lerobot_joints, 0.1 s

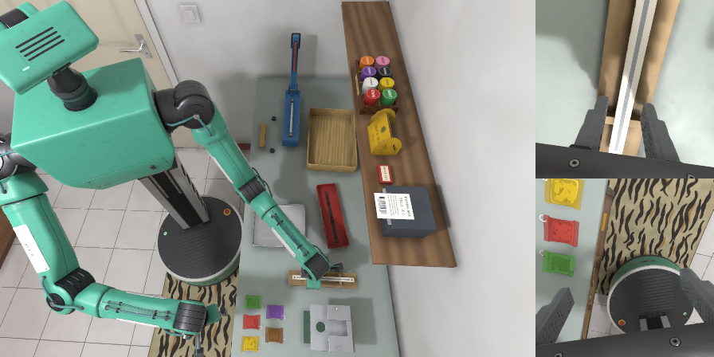R joints 50 3 -66 75 46 -96 61, 570 74 195, 0 0 -100, 0 -100 0, 110. L joints 17 13 15 71 8 -90 49, 550 470 34, 1 -1 -100, 92 -39 1, 34. Torso joints 866. Base. Camera 678 285 1229, -45 13 -88, 35 94 -4
{"right_j1.pos": 49.9, "right_j2.pos": 2.6, "right_j3.pos": -66.0, "right_j4.pos": 74.9, "right_j5.pos": 45.7, "right_j6.pos": -95.8, "right_j7.pos": 60.9, "right_grip.pos": 100, "left_j1.pos": 16.7, "left_j2.pos": 13.3, "left_j3.pos": 14.6, "left_j4.pos": 70.5, "left_j5.pos": 8.3, "left_j6.pos": -89.7, "left_j7.pos": 48.9, "left_grip.pos": 31, "t1.pos": 866.1, "forward.pos": 0.0, "left.pos": 0.0, "turn_left.pos": 0.0}

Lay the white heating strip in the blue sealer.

{"right_j1.pos": 49.9, "right_j2.pos": 2.6, "right_j3.pos": -66.0, "right_j4.pos": 74.9, "right_j5.pos": 45.7, "right_j6.pos": -95.8, "right_j7.pos": 60.9, "right_grip.pos": 100, "left_j1.pos": 16.7, "left_j2.pos": 13.3, "left_j3.pos": 14.5, "left_j4.pos": 69.9, "left_j5.pos": 8.2, "left_j6.pos": -89.1, "left_j7.pos": 48.8, "left_grip.pos": 31, "t1.pos": 866.2, "forward.pos": 0.0, "left.pos": 0.0, "turn_left.pos": 0.0}
